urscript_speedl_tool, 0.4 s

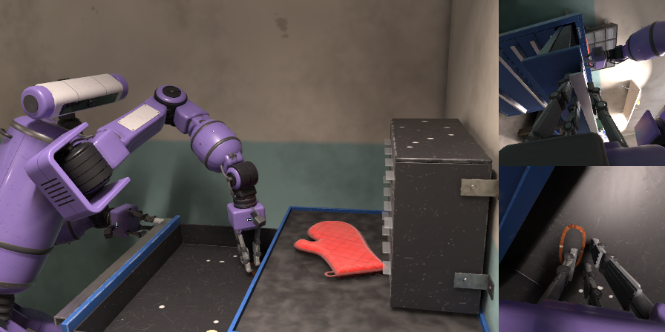R -22 627 1292, 5 100 1, -97 5 -25, 20. L -312 587 1468, 87 -1 -49, -1 -100 0, 23. Camera 666, -1 26 96, 100 4 0

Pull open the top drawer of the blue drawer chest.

speedl(in_tool([0.000, 0.000, 0.013, 0.00, 0.00, 0.00]), a=5) # right
rq_move(216) # right
speedl(in_tool([0.000, 0.000, 0.000, 0.00, 0.00, 0.00]), a=5) # left
rq_move(255) # left
